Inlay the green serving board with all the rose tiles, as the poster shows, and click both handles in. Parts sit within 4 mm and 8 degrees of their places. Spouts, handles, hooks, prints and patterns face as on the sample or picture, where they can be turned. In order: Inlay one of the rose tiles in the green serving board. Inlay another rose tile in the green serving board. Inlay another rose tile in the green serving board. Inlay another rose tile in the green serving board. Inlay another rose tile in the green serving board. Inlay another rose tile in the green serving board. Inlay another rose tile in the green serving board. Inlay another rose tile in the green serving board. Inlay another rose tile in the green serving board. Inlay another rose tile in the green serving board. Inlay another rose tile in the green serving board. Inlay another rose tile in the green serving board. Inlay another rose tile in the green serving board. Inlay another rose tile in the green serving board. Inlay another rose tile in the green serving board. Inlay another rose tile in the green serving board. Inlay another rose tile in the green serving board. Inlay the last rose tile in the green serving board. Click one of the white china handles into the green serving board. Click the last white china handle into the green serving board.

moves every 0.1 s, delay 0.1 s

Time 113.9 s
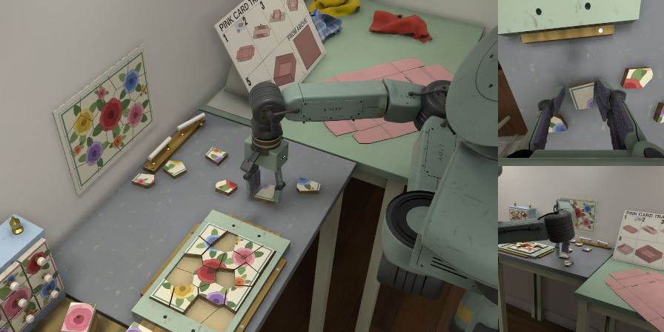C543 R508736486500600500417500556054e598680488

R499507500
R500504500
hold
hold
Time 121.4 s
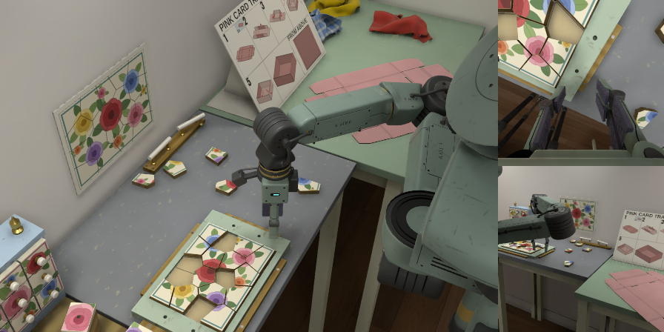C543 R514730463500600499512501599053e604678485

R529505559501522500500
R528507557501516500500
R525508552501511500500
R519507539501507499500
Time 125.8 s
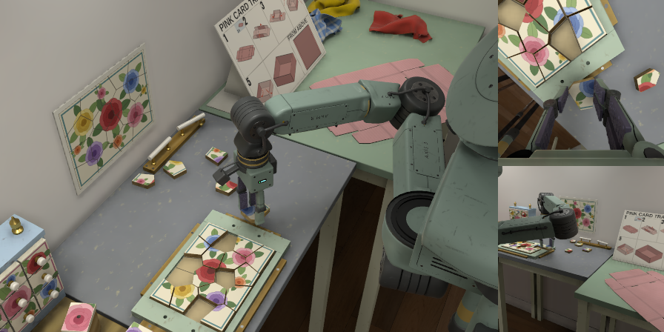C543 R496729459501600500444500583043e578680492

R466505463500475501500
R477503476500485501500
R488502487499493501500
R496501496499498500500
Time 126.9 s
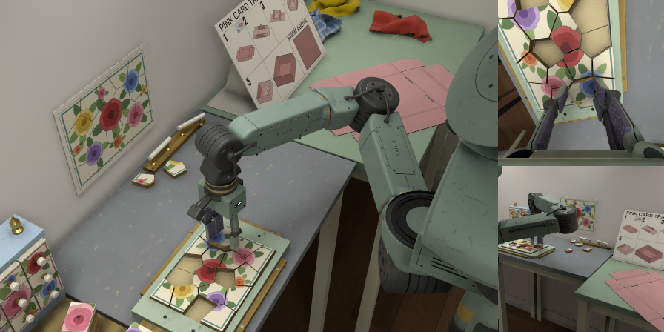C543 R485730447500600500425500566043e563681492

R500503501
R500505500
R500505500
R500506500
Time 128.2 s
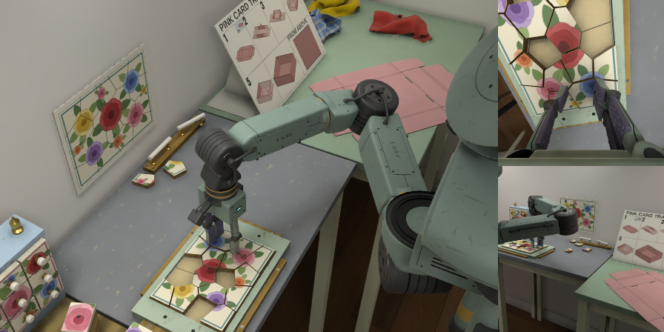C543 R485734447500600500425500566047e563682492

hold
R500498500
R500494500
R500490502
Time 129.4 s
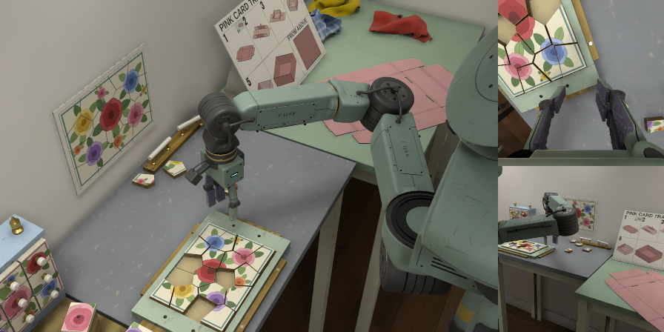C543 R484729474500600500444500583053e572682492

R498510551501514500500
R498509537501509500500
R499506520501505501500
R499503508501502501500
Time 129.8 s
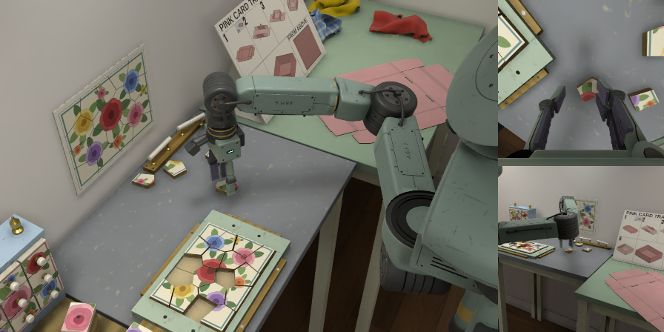C543 R484733493501600499460501591053e573685493

hold
hold
R500500500
hold
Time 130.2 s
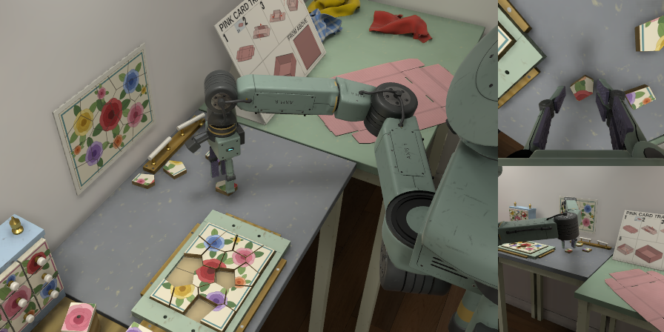C543 R484733494500600500461500592053e573685493

hold
R499504500
R499507500
R500509500
R500509500
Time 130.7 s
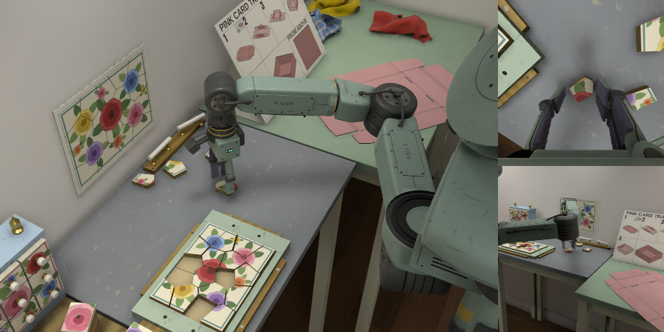C543 R484735494500600500461500592053e573686493

R500507501
R500504501
hold
R500500500
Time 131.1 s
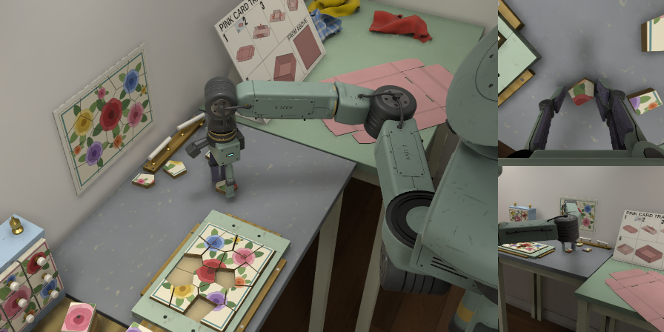C543 R484738495500600500461500592053e574687493

hold
hold
R500500500500500500486
hold
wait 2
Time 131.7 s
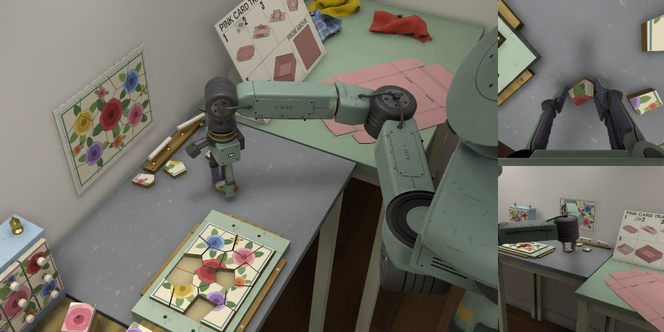C543 R484738495500600500461500592044e574687493

hold
hold
R500500500500500500494
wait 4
R500494500
R500488499
R500481498500498500500
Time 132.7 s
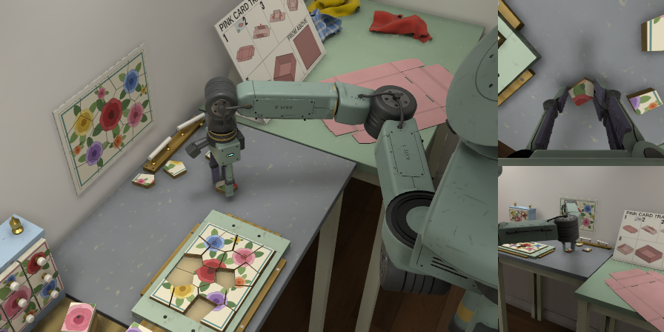C543 R484736495500600500461500592044e573686493

R500479496500494500500
R500482490500485500500
R501487482500475500500
R502494470500465499500e499495499
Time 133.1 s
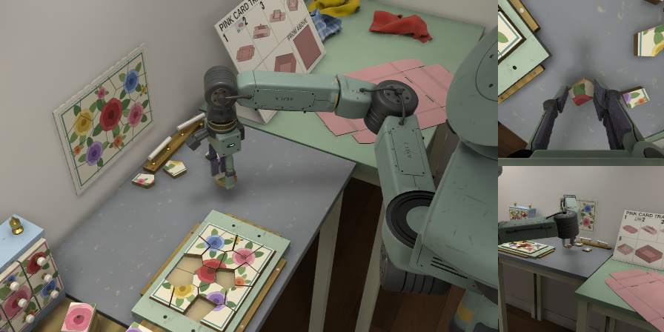C543 R484729492499600500448499585044e573683492

R503498459500458499500e500489498
R503500449499456500500e495491498
R503500440499454500500e491499500
R504500434499454500500
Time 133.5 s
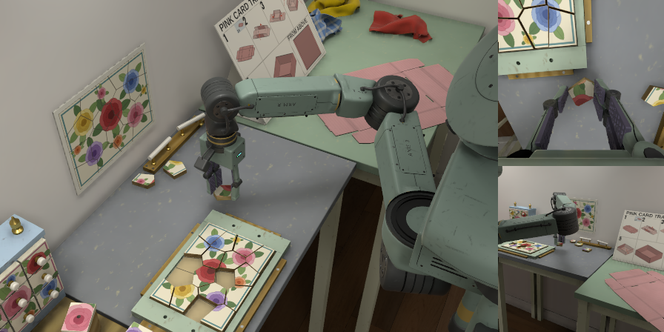C543 R485728474500600501409500541044e571680492

R504500434499454499500
R504500433499453499500
R504501437499454500500
R504503443499454500500
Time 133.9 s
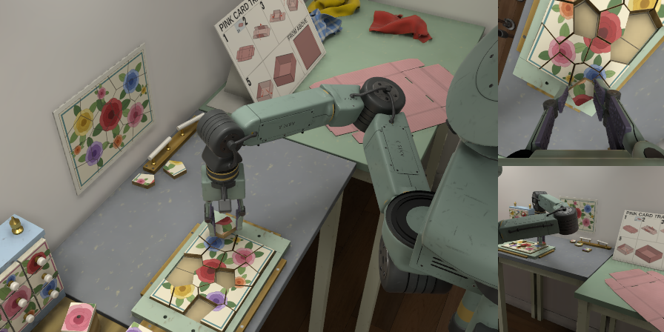C543 R486728447500600501403500476044e561681492

R503504452499456500500e471500495
R502505464499462500500e478491493
R501505475500469500500e484493495
R501503486499480500500
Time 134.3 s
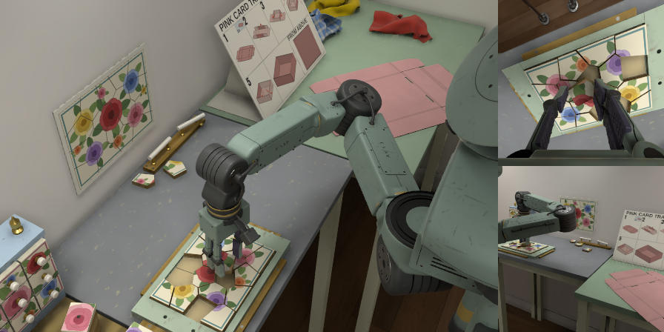C543 R487729429500600501432500426044e551680490

R500502493499489500500
hold
hold
hold
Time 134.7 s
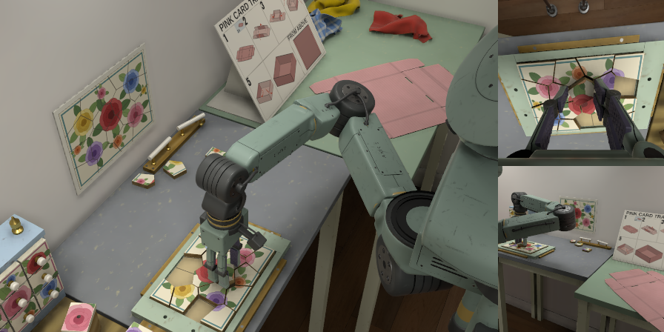C543 R487730426500600500444500417044e549681490

hold
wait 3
R500502500
R500503500
R500505500
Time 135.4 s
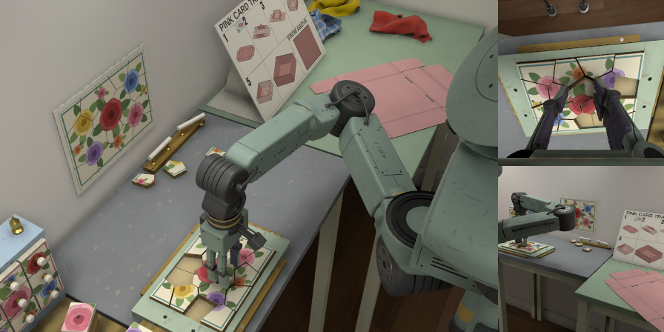C543 R487731426500600500444500417044e549681490

R500506500
R500506500
R500505500
R500504500
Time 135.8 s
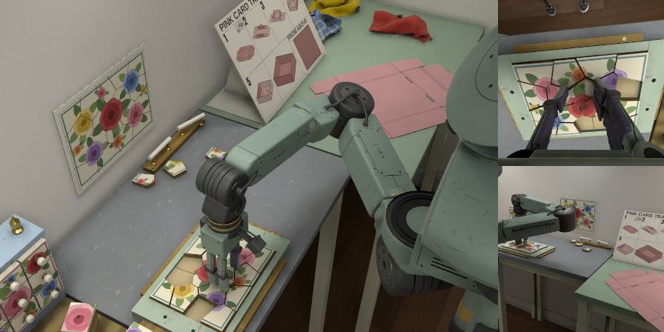C543 R487733426500600500444500417044e549682490

hold
R500501500
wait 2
R500500500500500500512
hold
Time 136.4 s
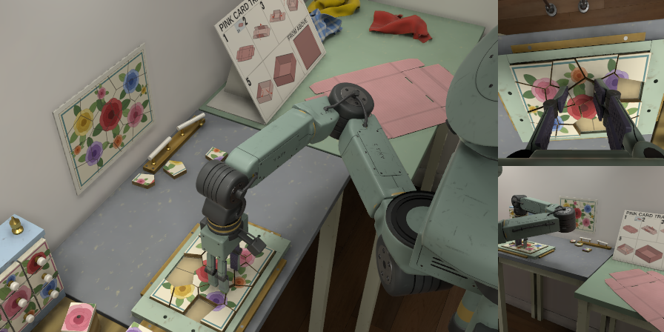C543 R487734426500600500444500417044e549683490

hold
hold
hold
hold
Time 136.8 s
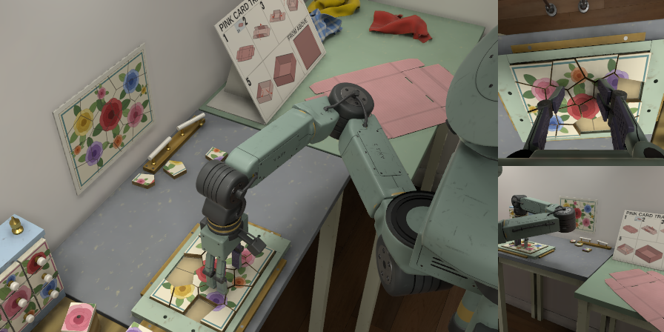C543 R487734426500600500444500417056e549683490

R500498500
R500494500
R499490502
R498488505
R494489515
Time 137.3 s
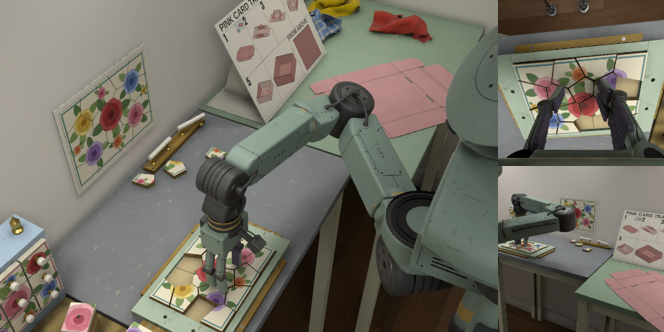C543 R486731426500600500444500417056e550681490

R487493530500501500500
R481497544500502500500
R477499555500503500500
R475500560500504500500e513489500
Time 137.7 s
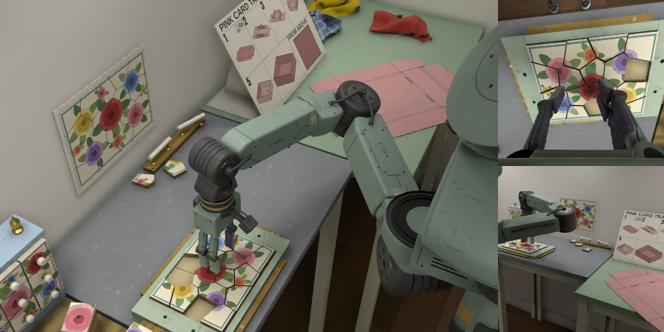C543 R481728440500600500442500418056e555683491

R474501563501504500500e510485499
R474500564501505500500
R475500562501506500500
R474500562501506501500
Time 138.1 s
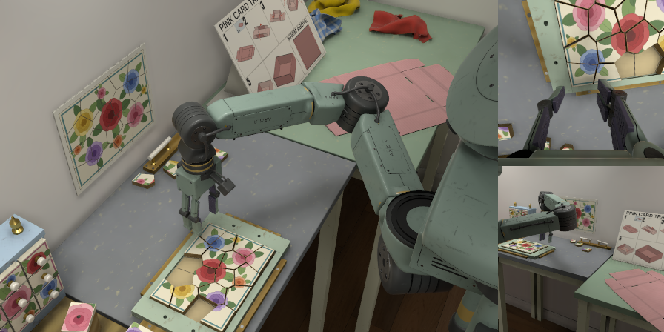C543 R471728466501600499437500422056e556680491

R473501563501505501500
R473504562501504501500
R473508562501504501500
R475510558502504501500
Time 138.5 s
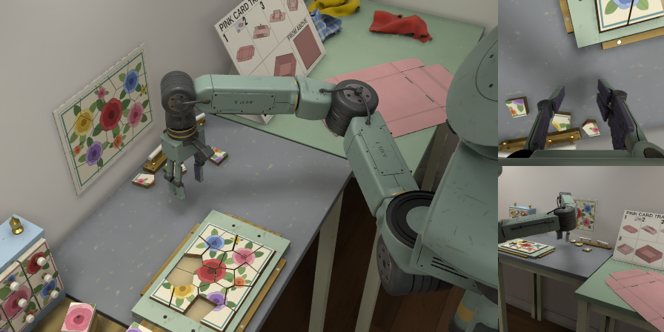C543 R461729492501600499432499427056e548682490

R478511551
R484508537
R490506524501501500500
R495503510
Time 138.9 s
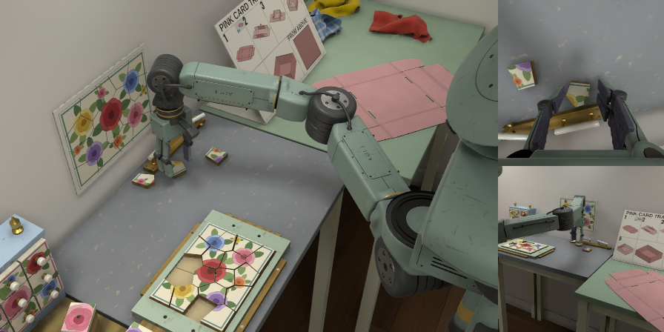C543 R453733511500600499430500429056e539684487

R497501503
hold
hold
hold
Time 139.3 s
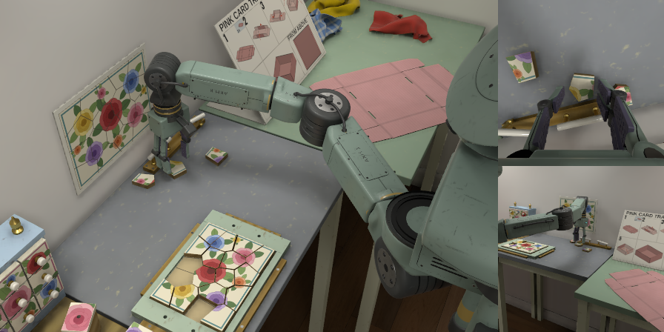C543 R452734513500600500429500430056e538684487

hold
R499503500
R499507501500501500500
R499510501
R500509501
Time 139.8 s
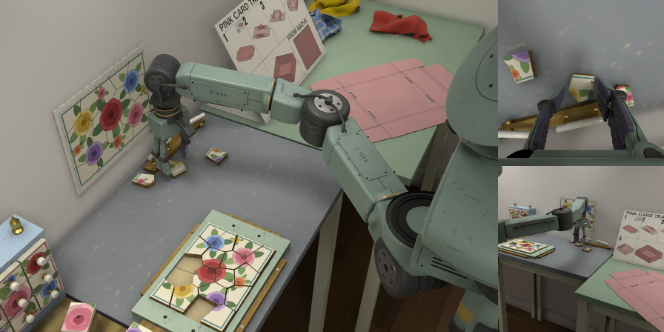C543 R452736513500600500428500430056e538685487

R500506500
R500504500
hold
hold
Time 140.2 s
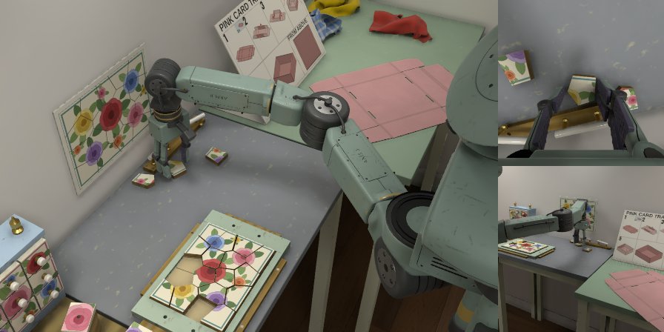C543 R452738513500600500428500430056e538686487

hold
R500500500500500501486
hold
R500501500
hold
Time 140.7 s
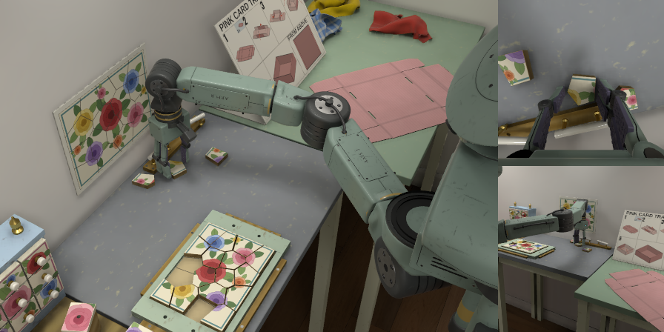C543 R452738513500600500428500430049e539686488

hold
hold
R500501500500500499494
hold
hold
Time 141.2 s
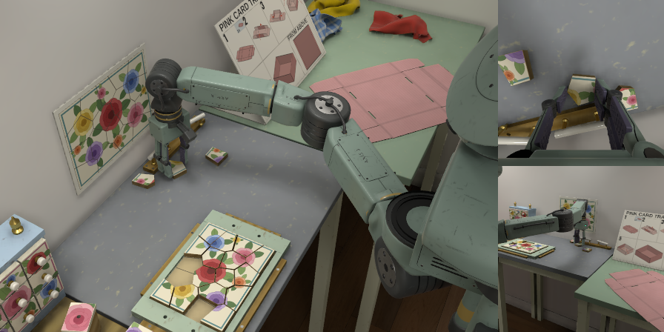C543 R452738513500600500428500430047e538686487

hold
hold
R500495500
R500489500500501500500
R500481499500502500500
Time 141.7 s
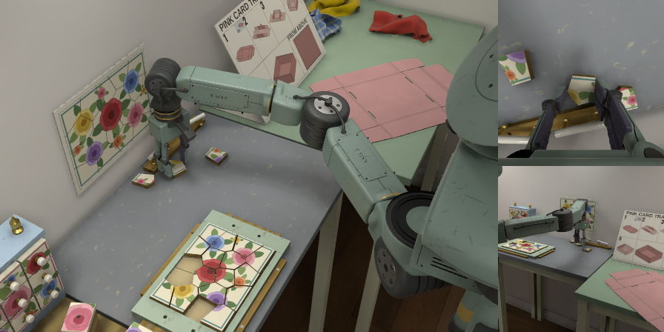C543 R452736513500600500428500431047e538685487

R501478497500505500500
R501480492500513500500
R502487486500523500500
R503493477500533500500
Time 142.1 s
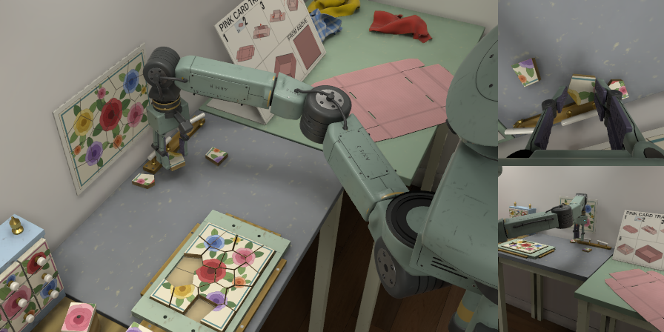C543 R452728510500600500416500445047e539681487

R505497468500540500500
R506500457500545500500
R507500449499546500500
R508500441499546500500
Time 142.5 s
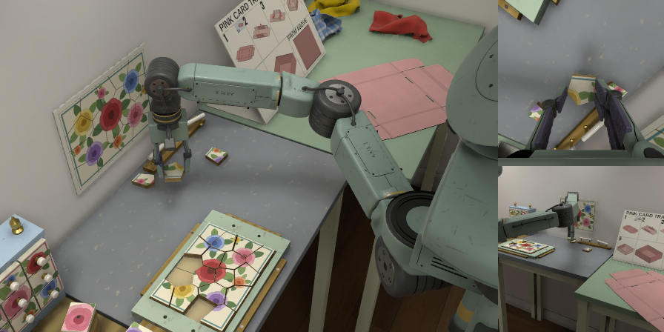C543 R454728493500600501400500502047e544679488

R509500436499547500500
R509500433499547500500
R509500432499547500500
R509500433499546500500
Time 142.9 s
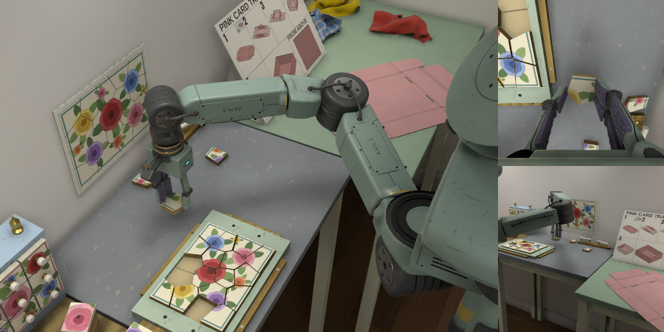C543 R458728466500600501423499563047e546673487

R509500434499546500500
R508500438499546500500e486487491
R507501442499548500500e483496492
R506503452499547500500e483497492
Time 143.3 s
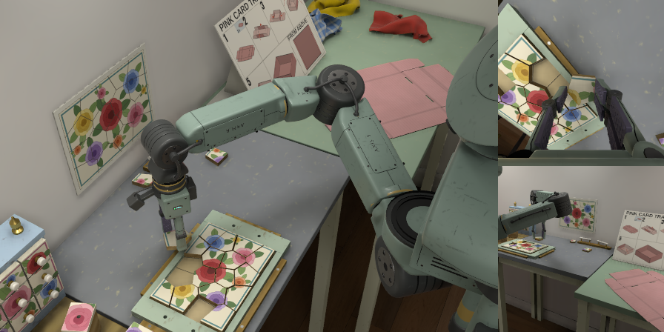C543 R461728441500600501478499598047e540668484

R505504461499544500500e484505495
R504504471499538500500e487504496
R502505480499530500500e491501496
R501503490500519500500e496497497
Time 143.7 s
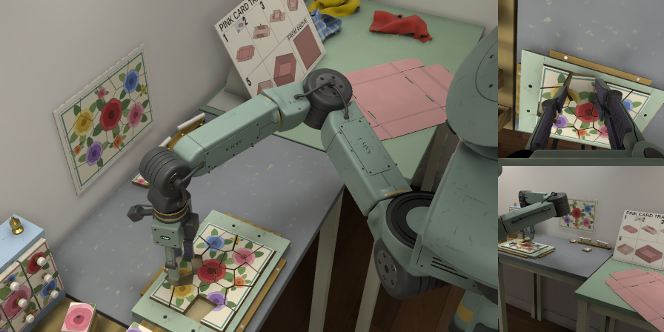C543 R462730428500600500532500595047e535668482

R501501496500510500500
R500500499
hold
hold
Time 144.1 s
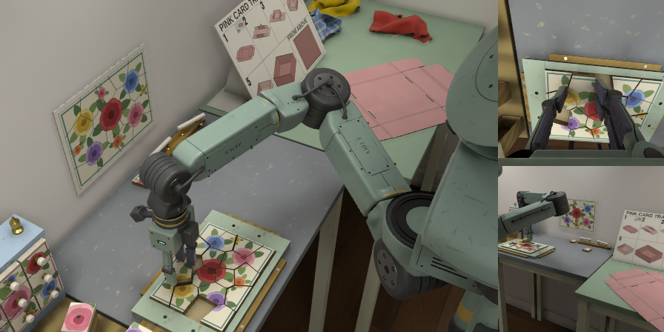C543 R462730426500600500540500592047e534668481

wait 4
R500502500
R500503500
R500505500
R500506500
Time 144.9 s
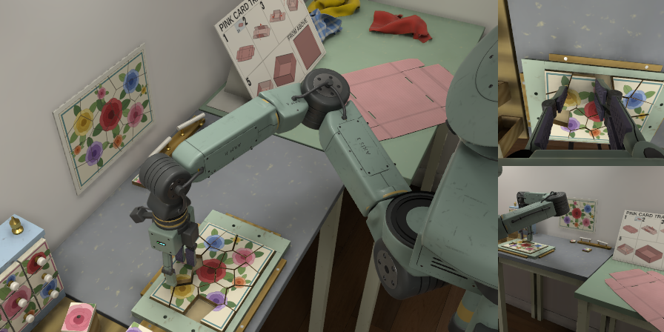C543 R462731426500600500540500592047e534668481

R500506500
R500505500
R500504500
R500503500
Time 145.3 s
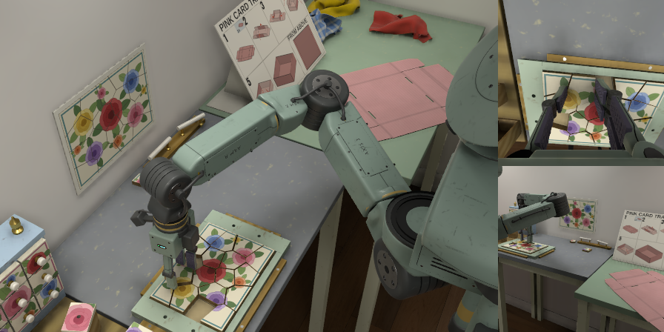C543 R462734426500600500540500592047e534669482

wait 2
R500500500
hold
R500500500500500500510
R500500500500500500507
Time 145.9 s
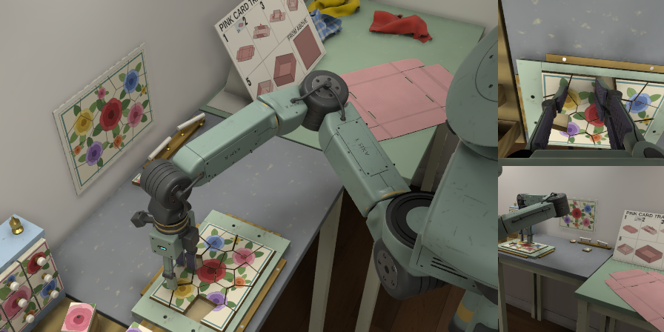C543 R462734426500600500540500592047e534670482

hold
hold
hold
R500497500
R500494501
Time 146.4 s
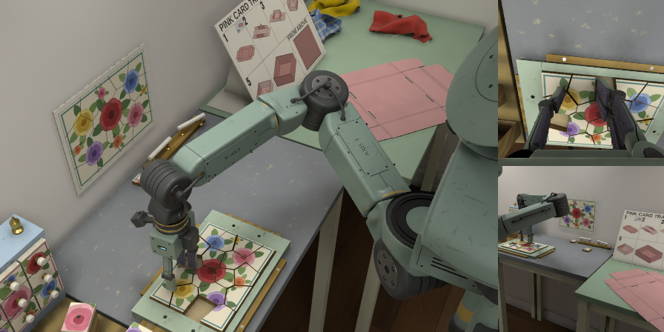C543 R462734426500600500540500592054e534669482

R499492504500501500500
R497492509500502500500
R493494522499506501500
R488497537498511501500
